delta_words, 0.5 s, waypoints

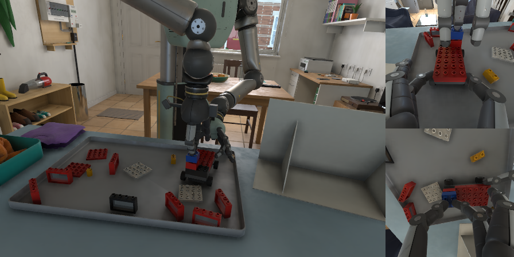R 19 293 574, 1 100 0, 27 0 96, 5, tips 0 -11 145, 23 79 144, 0 12 147, -23 83 143. L 65 360 675, -24 43 -87, -95 8 30, 58, tips 0 38 145, 23 -79 145, 0 -37 146, -23 -89 140. Base. Camera 410, 2 38 92, 100 -6 0

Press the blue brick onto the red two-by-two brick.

R right 1 down 1 away 2 tipaway 0 close 5t500510496i500499501m500481491r500495502 L down 2 away 1 tipaway 0 close 15t500482497i500500500m500527494r500500500 B500500500
